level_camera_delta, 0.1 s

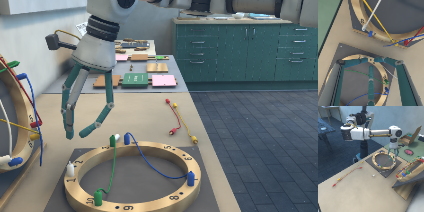R -177 258 598, -33 94 -2, 15 8 99, 22, tips 0 -18 200, 15 9 199, -15 9 200. Base. Camera 1145, 0 32 95, 100 0 0

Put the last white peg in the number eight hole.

R505492522483535522501t500501501i500500500m500500500 B500500500
